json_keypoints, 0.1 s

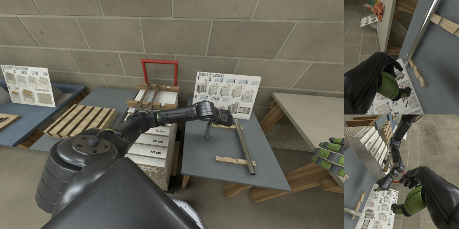R 384 -165 384, 64 45 -63, -44 88 17, 57, tips 15 11 124, 21 83 125, 3 82 126, -12 82 122, -28 84 110. L 552 105 160, 52 28 -81, -47 88 0, 29, tips 15 -16 124, 15 -77 125, 7 -43 74, -10 -40 66, -22 -39 59. Base. Head 39 46. Camera 85 50 634, 54 44 -72, 63 -78 0
{"right": {"points": [307.9, -218.3, 460.0, 401.2, -198.4, 377.8, 367.2, -131.1, 391.2], "thumb": [15.5, 10.7, 124.3], "index": [21.3, 82.7, 125.4], "middle": [3.4, 82.0, 125.8], "ring": [-12.4, 82.4, 121.8], "little": [-27.6, 84.4, 109.5]}, "left": {"points": [489.5, 71.2, 256.6, 540.0, 126.5, 159.6, 563.4, 83.0, 159.6], "thumb": [15.3, -16.0, 124.2], "index": [15.3, -77.3, 125.4], "middle": [6.7, -43.4, 73.7], "ring": [-10.0, -40.1, 65.9], "little": [-21.5, -39.3, 59.3]}, "base": [0.0, 0.0, 0.000], "head": [0.680, 0.799]}

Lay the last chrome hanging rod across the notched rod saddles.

{"right": {"points": [307.9, -218.4, 460.0, 401.3, -198.5, 377.7, 367.1, -131.0, 391.2], "thumb": [15.6, 10.2, 124.5], "middle": [3.4, 82.2, 125.8], "ring": [-12.3, 82.6, 121.8], "little": [-27.1, 83.8, 109.5]}, "left": {"points": [508.4, 21.0, 245.5, 558.2, 76.9, 148.5, 582.1, 33.5, 148.4], "thumb": [15.4, -16.0, 124.3], "index": [15.5, -77.8, 125.3], "middle": [6.7, -43.5, 73.8], "ring": [-10.0, -39.7, 66.0], "little": [-21.2, -39.8, 58.4]}, "base": [-0.1, 0.1, 0.001]}
